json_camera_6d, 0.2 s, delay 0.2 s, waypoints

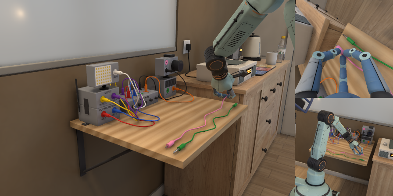R 358 -12 1095, 42 55 72, -43 82 -37, 8, tips 0 -18 147, 9 2 143, -9 2 142. Base. Camera 348, 0 -96 -28
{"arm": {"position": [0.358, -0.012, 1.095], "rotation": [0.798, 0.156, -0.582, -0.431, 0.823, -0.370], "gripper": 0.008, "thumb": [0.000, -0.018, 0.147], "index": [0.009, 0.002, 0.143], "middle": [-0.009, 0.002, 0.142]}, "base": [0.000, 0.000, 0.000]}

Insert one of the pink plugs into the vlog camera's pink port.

{"arm": {"position": [0.348, -0.040, 1.087], "rotation": [0.855, 0.202, -0.477, -0.403, 0.839, -0.366], "gripper": 0.001, "thumb": [0.000, -0.018, 0.147], "index": [0.000, 0.001, 0.139], "middle": [0.001, 0.001, 0.137]}, "base": [0.000, 0.000, 0.000]}
